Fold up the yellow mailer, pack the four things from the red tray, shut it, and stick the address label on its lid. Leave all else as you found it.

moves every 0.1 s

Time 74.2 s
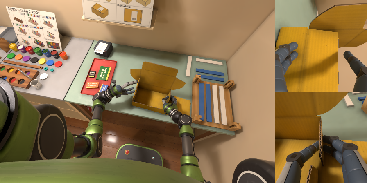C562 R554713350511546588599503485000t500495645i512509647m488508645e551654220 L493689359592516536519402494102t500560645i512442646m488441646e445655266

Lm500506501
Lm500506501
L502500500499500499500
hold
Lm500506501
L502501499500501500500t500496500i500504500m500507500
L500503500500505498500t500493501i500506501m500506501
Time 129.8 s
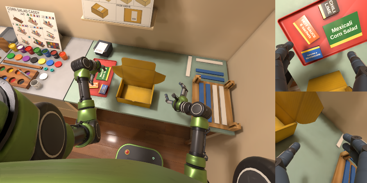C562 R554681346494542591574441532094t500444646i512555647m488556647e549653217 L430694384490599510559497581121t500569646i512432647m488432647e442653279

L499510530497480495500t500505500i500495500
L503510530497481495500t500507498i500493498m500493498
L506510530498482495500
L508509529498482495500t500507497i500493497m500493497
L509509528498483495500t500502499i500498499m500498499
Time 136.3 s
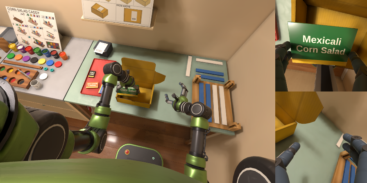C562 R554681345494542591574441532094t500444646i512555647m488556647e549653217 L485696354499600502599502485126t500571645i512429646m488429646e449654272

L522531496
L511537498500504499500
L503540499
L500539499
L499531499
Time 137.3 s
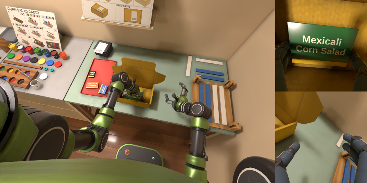C562 R554681345494542591574441532094t500444646i512555647m488556647e549653217 L491718353500600502597500477126t500574645i512426646m488426646e450654274

Lt500504499i500496499m500496499
Lt500506498i500496498m500496498
Lt500506497
Lt500505498
Lt500501500m500499500
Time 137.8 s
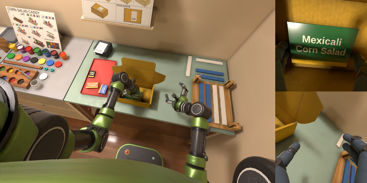C562 R554681345494542591574441532094t500444646i512555647m488556647e549653217 L491718353500600502597501477126t500581642i512422644m488422644e450654273

L500497499
L500483499t500498501
L500467498501499500500
L500456498501498500500
L500454498501495500500t500498501i500502501m500503501
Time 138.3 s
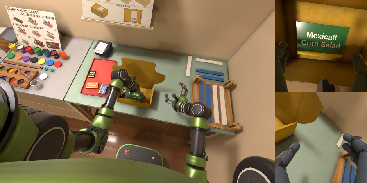C562 R554681345494542591574441532094t500444646i512555647m488556647e549653217 L491707353500600503598501479126t500579643i512422644m488421644e450654272

L496458500501491501500t500495502m500504502
L490463503502487502500i500503502m500504502
L481469506502483502500t500496501i500504502m500504501
L473474509501479502500t500494501i500504502m500505501
L465481511500475503500i500505501m500506500
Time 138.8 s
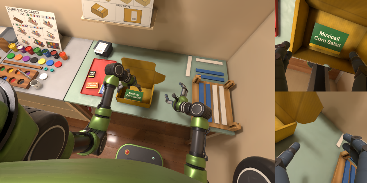C562 R554681345494542591574441532094t500444646i512555647m488556647e549653217 L484692355497600504600503503126t500572646i512426647m488428647e449654270

L459486513500473503500t500495500i500506500m500505500
L454491515501470503500t500496500m500505500
L451495516501468503500t500496500i500504500m500505500
L448499516501467503500t500496500i500505500m500505500
L446502517501466503500t500496500i500505500m500505500
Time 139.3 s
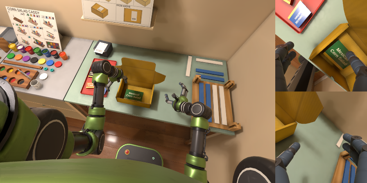C562 R554681345494542591574441532094t500444646i512555647m488556647e549653217 L463689363491600501587507548112t500565646i512435647m488437647e447654270

L446505517501466503500t500496500i500505500m500505500
L446507517502465502500t500496500i500508500m500505500
L447510516502466502500t500496500i500505500m500505500
L447511515502466502500t500493500i500508500m500505500
L449513514502468502500t500495500i500505500m500505500
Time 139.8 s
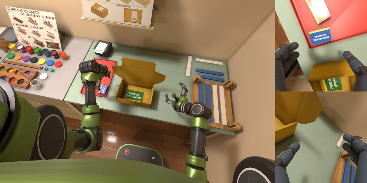C562 R554681345494542591574441532094t500444646i512555647m488556647e549653217 L439694371489599497550508586096t500557646i512444647m488444647e445654272

L451514514503469502500t500493500i500508500m500505500
L454514514504470502500t500497500i500505500m500505500
L456514512504472501500t500493500i500505500m500505500
L459514511504474501500t500496500i500505500m500505500
L463513510504477501500i500505500m500505500
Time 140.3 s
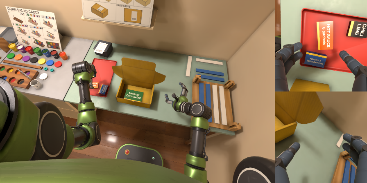C562 R554681345494542591574441532094t500444646i512555647m488556647e549653217 L419700377490599497508504600081t500550646i512452647m488451647e442653277

L475509506503484501500t500496500i500505500m500505500
Li500503500m500504500
Lt500496500
Li500503500m500503500
Li500501500m500501500
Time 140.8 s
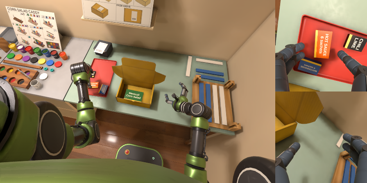C562 R554681345494542591574441532094t500444646i512555647m488556647e549653217 L414702379489599498498502600072t500546646i512457647m488456647e441653278

hold
Li500499500
L500507500
L500521501
L500530502
L500530501
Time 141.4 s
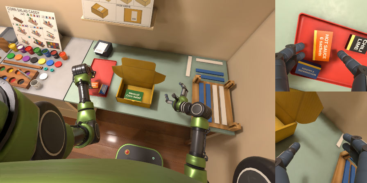C562 R554681345494542591574441532094t500444646i512555647m488556647e549653217 L414708379489599498498502600072t500545646i512456647m488457647e441653279

L500526501
L500522500
L500517499
hold
hold
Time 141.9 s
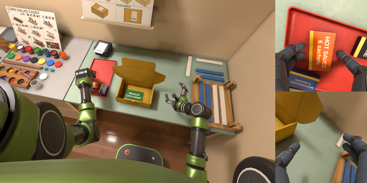C562 R554681345494542591574441532094t500444646i512555647m488556647e549653217 L414717380489599498498501600072t500545646i512456647m488456646e441652279

hold
Lt500492500i500508500m500508500
Lt500489500i500512500m500512500
Lt500489500i500512500m500512500
Lt500488500i500512500m500512500
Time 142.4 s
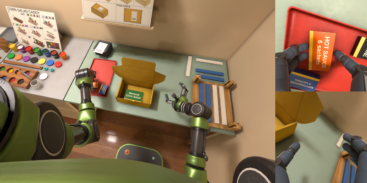C562 R554681345494542591574441532094t500444646i512555647m488556647e549653217 L414717380489599499498501600055t500537646i512466647m488465646e441652280

Lt500498499i500501500m500501500
Lt500495499i500504500m500504500
Lt500492498i500506498m500505499
Lt500491498
L501497498t500491498i500507498m500507499
L501490498i500507499
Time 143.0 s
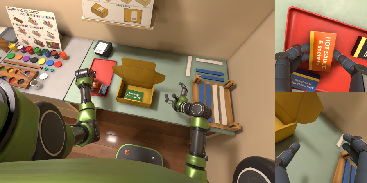C562 R554681345494542591574441532094t500444646i512555647m488556647e549653217 L414717380489599498498502600046t500532645i512470646m488469646e441652279

L500480499
L500470499
L500471498
L500481498
hold
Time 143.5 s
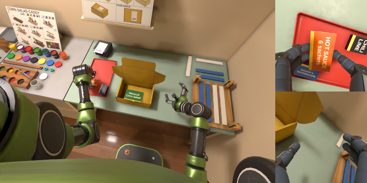C562 R554681345494542591574441532094t500444646i512555647m488556647e549653217 L414708379489599498498501600045t500532645i512470647m488469646e441653278

hold
L500498500
hold
L511495496499506500500
L530489491498516501500
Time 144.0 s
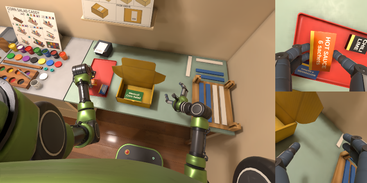C562 R554681345494542591574441532094t500444646i512555647m488556647e549653217 L415707379489599498500502600045t500532645i512470647m488469646e441653278

L548484485497526501500
L559481482497532501500
L563481480497535500500
L565481479498538500500
L566482479498540499500
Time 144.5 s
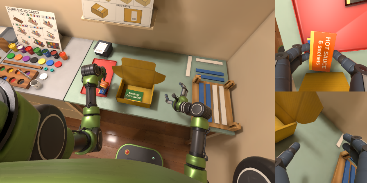C562 R554681345494542591574441532094t500444646i512555647m488556647e549653217 L439699372487599500545506589045t500532645i512470647m488469646e445654271

L567484478499541499500
L567487478499541499500
L566490478500541499500
L564494479500541499500
L562497480501540498500
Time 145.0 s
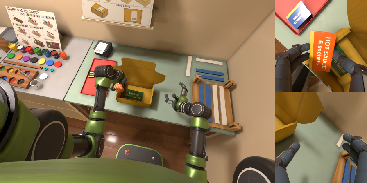C562 R554681345494542591574441532094t500444646i512555647m488556647e549653217 L468694362489599508589507546045t500532645i512470647m488469646e447655266

L559502481501537498500
L555506483501535498500
L550511485501531498500
L544515487501528498500
L537520490500523498500
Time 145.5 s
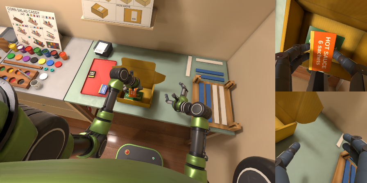C562 R554681345494542591574441532094t500444646i512555647m488556647e549653217 L492697355496599514600505495045t500532645i512470647m488469646e449654268

L529525492500518499500
L520530495500512499500
L511535497500507499500
L504534499
L500528499
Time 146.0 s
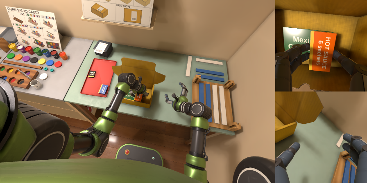C562 R554681345494542591574441532094t500444646i512555647m488556647e549653217 L501711353499599514597504477045t500532645i512470647m488469646e450654270

L499518500t500496499i500504499m500503499
L499509499t500501500i500501500m500501500
Lt500502500i500498500m500498500
R500500499 Lt500503500i500497500m500497501
Lt500503500i500496500m500495501
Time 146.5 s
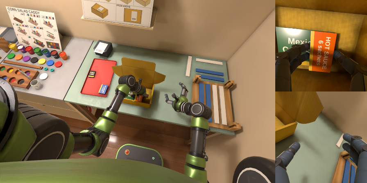C562 R554681346494542591574441532094t500444646i512555647m488556647e549653217 L501715354500599514597504477049t500534645i512468647m488469645e450654271

Lt500505500i500493500m500493501
Lm500491501
Li500496500m500490502
Lm500489502
Lt500501501m500489502
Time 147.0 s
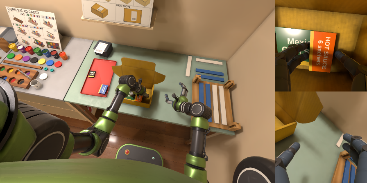C562 R554681346494542591574441532094t500444646i512555647m488556647e549653217 L501715354499599514597504477059t500539645i512462647m488466646e450654271

L498493499m500488502
L498478498
L494464499500499499500m500496500
L487459500500497500500m500504499
L477462502500494500500t500497499i500502500m500501499
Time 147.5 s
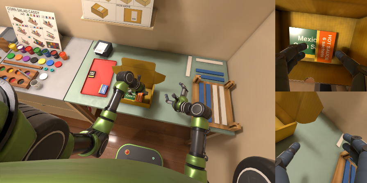C562 R554681345494542591574441532094t500444646i512555647m488556647e549653217 L498704353500599514598503479063t500540646i512462647m488458647e450654269

L468466504500491500500t500500499i500499500m500502500
L460472506499488501500t500501500m500502500
L454477509499485501500i500498500
L448481512498482501500t500502500i500498500m500501500
L444485515498480501500
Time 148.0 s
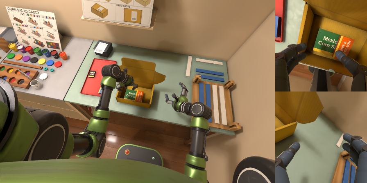C562 R554681345494542591574441532094t500444646i512555647m488556647e549653217 L479692358497599512600503500064t500541645i512461647m488460647e448654268

L441489518498477501500t500502500i500498500m500499500
L439492521499475501500
L438496524499473501500t500502500i500498500m500498500
L438499526498472501500
L440502529498470500500t500502500i500498500m500498500
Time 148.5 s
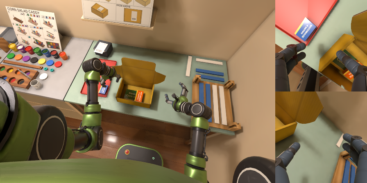C562 R554681345494542591574441532094t500444646i512555647m488556647e549653217 L452690369493600506592504539068t500543645i512459647m488458647e445654273

L441504531499469500500
L444507534499468499500t500502500i500497500m500498500
L446509536499468499500t500502500m500498500
L450510537500467498500t500503500i500497500m500497500
L453511538500467498500
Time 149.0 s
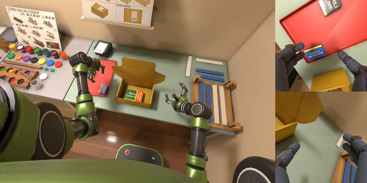C562 R554681345494542591574441532094t500444646i512555647m488556647e549653217 L428694385494600500562504578074t500546645i512455647m488455647e440651286

L458513538501468497500t500503500i500497500m500497500
L461513538501469497500
L465514536502471497500t500503500i500497500m500497500
L468513535503472497500
L477511527503478498500
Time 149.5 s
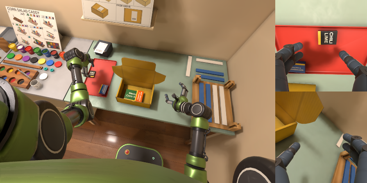C562 R554681345494542591574441532094t500444646i512555647m488556647e549653217 L411700401500600499520501598080t500549645i512452647m488452647e433644300

L487506516502487499500
hold
hold
hold
hold
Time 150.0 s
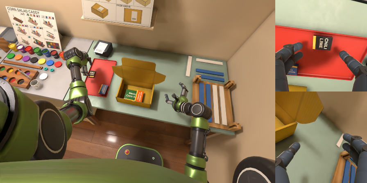C562 R554681345494542591574441532094t500444646i512555647m488556647e549653217 L409702404501600501513499599081t500550645i512452647m488452647e432642304

hold
L502499499
hold
hold
hold
L501514500
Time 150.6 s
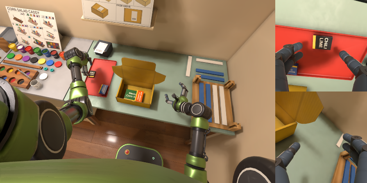C562 R554681345494542591574441532094t500444646i512555647m488556647e549653217 L410702404500600501513499599081t500550645i512452647m488452647e432642304

L501528501
L501533501
L500529501
L500524500
L500521499
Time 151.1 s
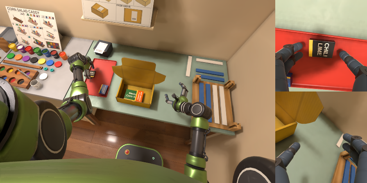C562 R554681345494542591574441532094t500444646i512555647m488556647e549653216 L410714405501600500513500599081t500550645i512452647m488452647e432641306

L500513499
hold
L501501499
hold
hold
Lt500496500i500505500m500504500
